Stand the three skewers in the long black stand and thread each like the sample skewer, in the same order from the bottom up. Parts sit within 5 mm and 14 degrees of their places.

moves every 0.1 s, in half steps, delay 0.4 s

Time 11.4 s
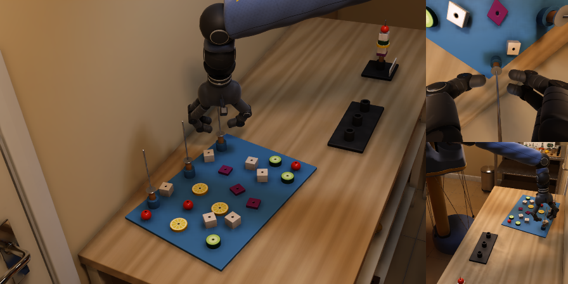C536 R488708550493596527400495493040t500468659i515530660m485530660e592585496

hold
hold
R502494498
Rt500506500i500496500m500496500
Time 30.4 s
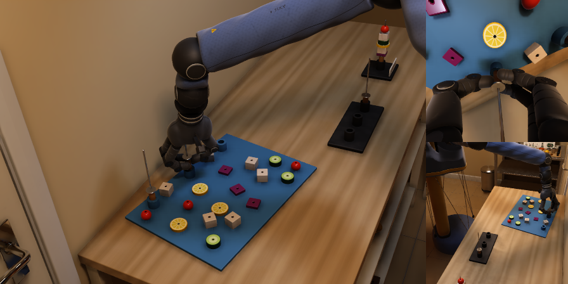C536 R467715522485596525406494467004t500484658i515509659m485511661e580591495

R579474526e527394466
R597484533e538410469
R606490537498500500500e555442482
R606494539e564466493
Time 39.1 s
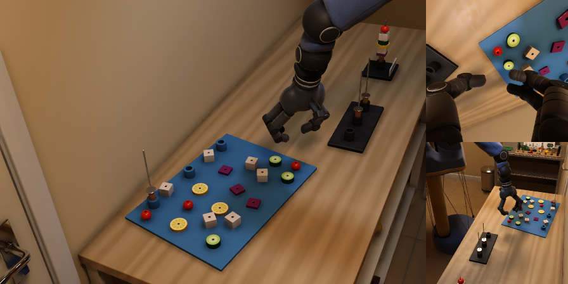C536 R533701527486596523406494467041t500468659i515531660m485530660e625544477

R403488447e435538522
R403488447e433540520
R404490445e430542519
R405490447e426542516
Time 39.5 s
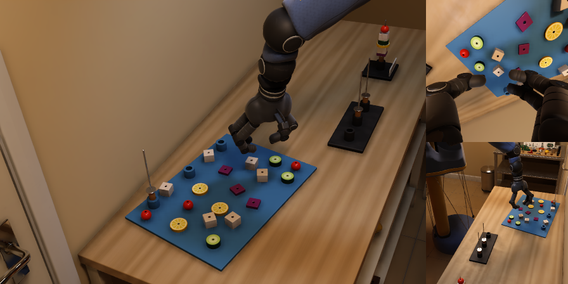C536 R512700516486596524406494467040t500468659i515531660m485530660e612548481

R411490449
R419490454e438550515
R425490457e441546511
R428492458
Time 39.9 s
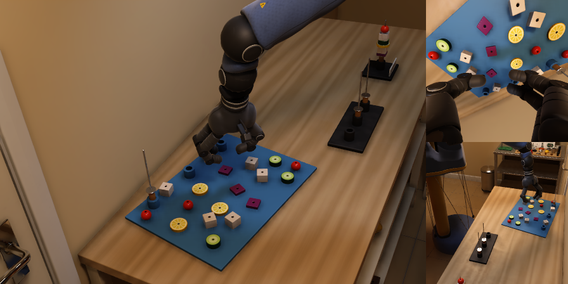C536 R491698505486596524406495467040t500468659i515531660m485530660e598555484

R428490458
R428490458
R428490458
R427492466
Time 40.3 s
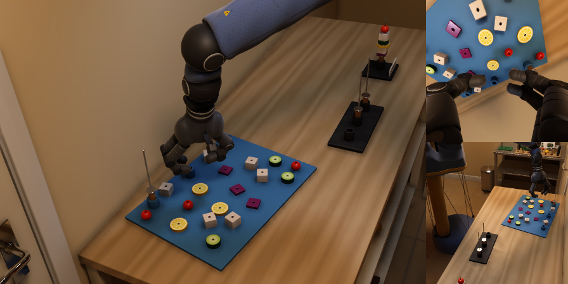C536 R473697495486596524406495467040t500468659i515531660m485530660e584563486

R432502488
R442514514
R461522537
R481526543
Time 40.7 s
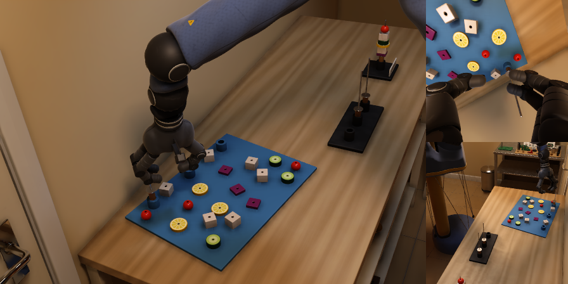C536 R457696487486596524406495467040t500468659i515531660m485530660e568563481

R495526532e487522505
R499520515
R500508502
hold
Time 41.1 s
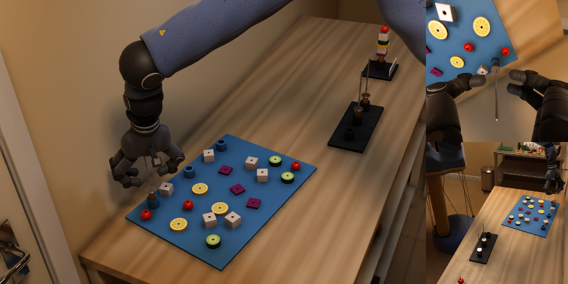C536 R446700491487596524406495467040t500468659i515531660m485530660e556564477

hold
hold
hold
hold
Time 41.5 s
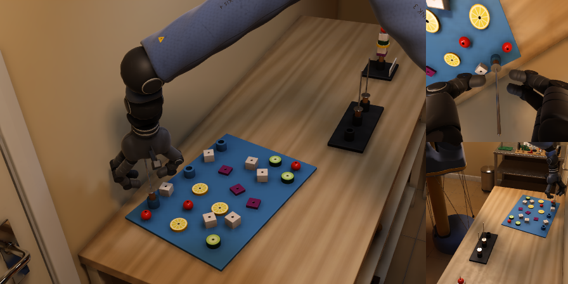C536 R445704494486596524406494467040t500468659i515531660m485530660e554567477

R505496497
hold
hold
hold
R504510499
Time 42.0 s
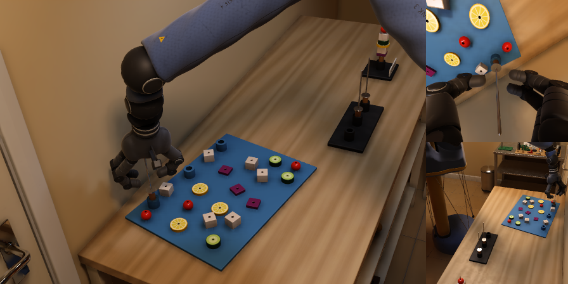C536 R445704495486596524406494467040t500468659i515531660m485530660e554567477

R504524499
R504536499
R504538499
R504538499
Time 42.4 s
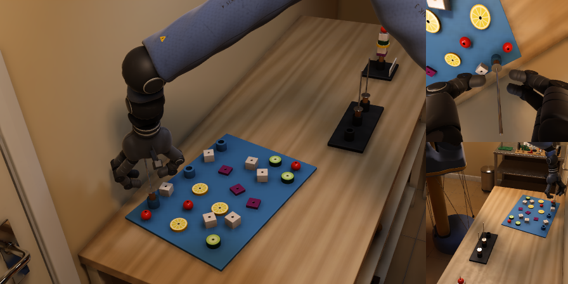C536 R446704494486596524406494467040t500468659i515531660m485530660e554567478

R502532500500500502500
R503526497
R503518497
R502508498
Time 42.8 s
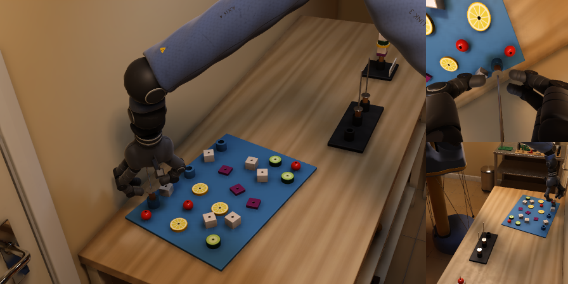C536 R446711495486596524406494467040t500468659i515531660m485530660e552570478

hold
hold
hold
Rt500505500i500495500m500495500
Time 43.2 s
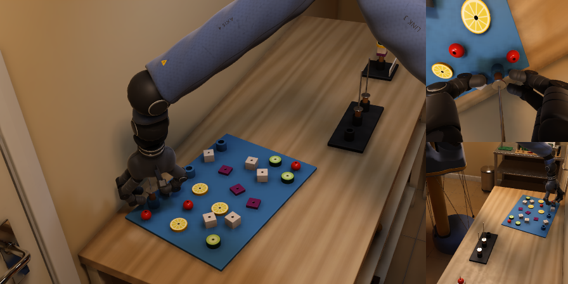C536 R446718495486596524406494467040t500468659i515531660m485530660e551574479

hold
Ri500495500m500495500
Rt500503500i500495500m500495500
Ri500495500m500495500
Rt500503500i500495500m500495500
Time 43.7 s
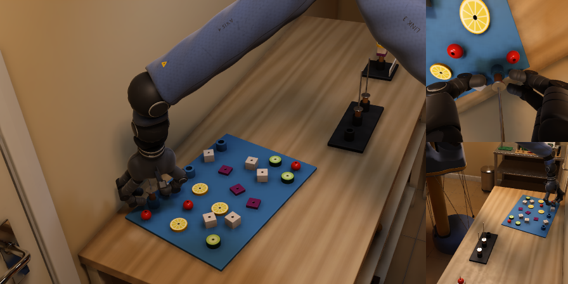C536 R446718495485596524406494467039t500469659i515530660m485530660e550574479

Rt500503500i500495500m500495500
Rt500504500i500495500m500495500
Rt500504499i500495500m500495499
Rt500504499i500495500m500495499
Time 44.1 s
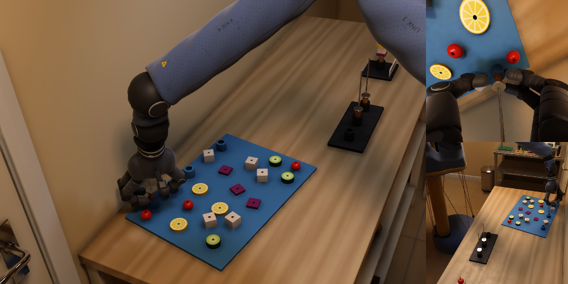C536 R446718495485596524406494467028t500474659i515524660m485523660e550574479

Rt500504500i500495500m500495500
Rt500504500i500495500m500499500
Rt500504500i500495500m500501500
Rt500504500i500495500
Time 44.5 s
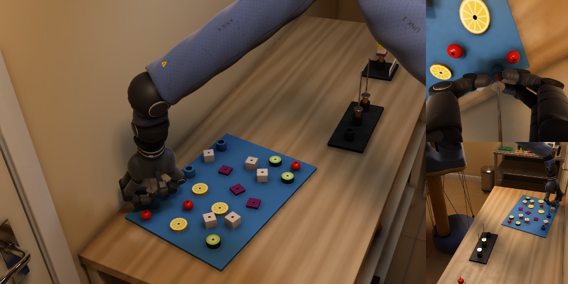C536 R446718495485596524406494467018t500477659i515518660m485518660e550574479

Rt500499500i500495500
Rt500500499i500500499m500497499
Rt500502498i500500499m500496498
Rt500505498i500499499m500494498
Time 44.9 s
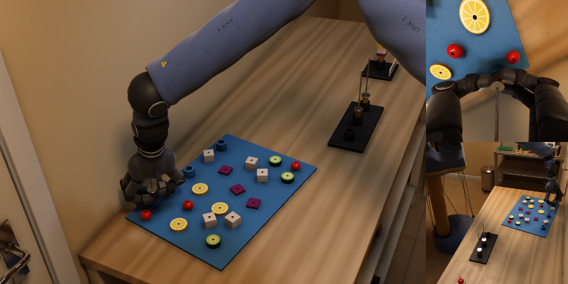C536 R446718495485596524406494467010t500481659i515513660m485515660e550574479

Rt500503499i500499500m500497499
hold
hold
R504488499t500502499i500499499m500497499
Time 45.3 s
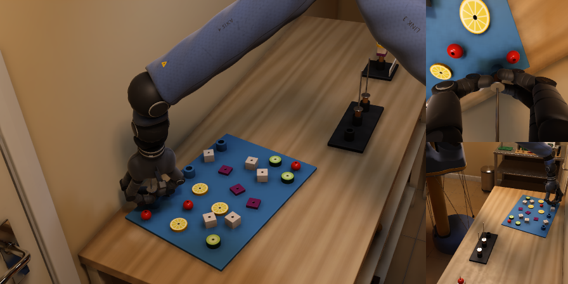C536 R446718495485596524406494467008t500482658i515509660m485516660e550574479

R504478499
R502464498t500503499i500498499
R502450498i500499500m500496499
R503436497
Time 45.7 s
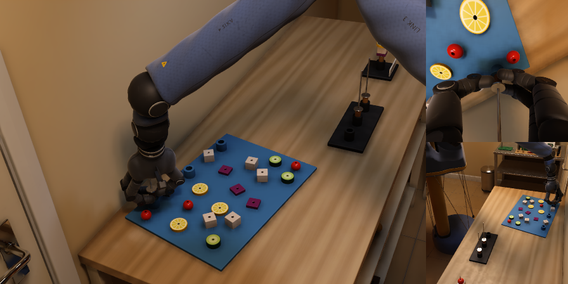C536 R446718495485596524406494467005t500484658i515509659m485514660e550574479

R513432501
R537446512t500503499i500499500m500496498e539480508
R565466525e548466504
R587482535e549442492
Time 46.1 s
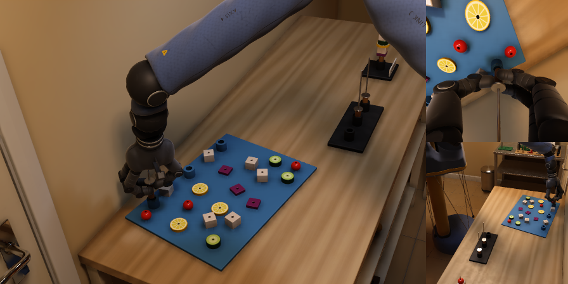C536 R446710495485596524406494467003t500485658i515508659m485513660e553571479

R598488538500500498500t500502499e544426478
R604490539e552442487
R602492540e566472504
R603494541e574486513
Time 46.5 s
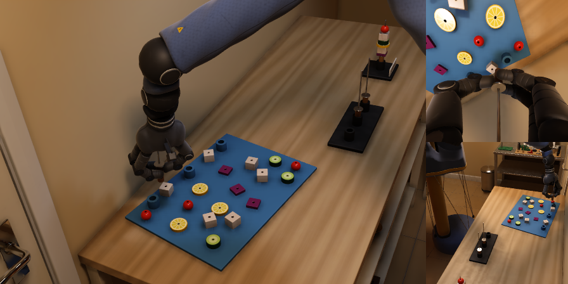C536 R453702498485596524406493467003t500485658i515508659m485513660e562565480

R605496541498500498500e574488511
R605494541e571484505
R604494539e568482502
R604492539e563480497
